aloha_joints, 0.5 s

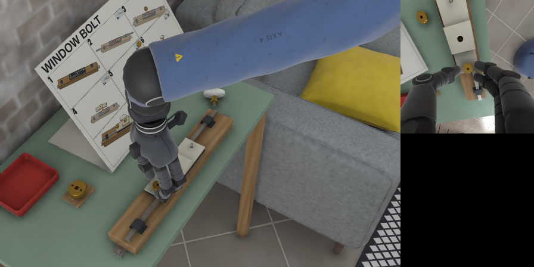R joints -27 128 7 99 -58 28 -23, 676 -661 79, 1 0 -100, -79 61 0, 28, tips 0 -26 176, 15 24 178, -15 25 178. Torso joints 449. Base. Camera 466 -67 992, 12 -62 -77, -98 -19 0
[-0.478, 2.239, 0.116, 1.735, -1.012, 0.493, -0.401, 0.18, 0.000, -0.026, 0.176, 0.015, 0.024, 0.178, -0.015, 0.025, 0.178, 0.449, 0.000, 0.000, 0.000]

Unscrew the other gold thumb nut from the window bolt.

[-0.506, 2.165, 0.227, 1.722, -1.134, 0.444, 0.519, 0.18, 0.000, -0.025, 0.176, 0.015, 0.025, 0.178, -0.015, 0.025, 0.178, 0.449, 0.000, 0.000, 0.000]
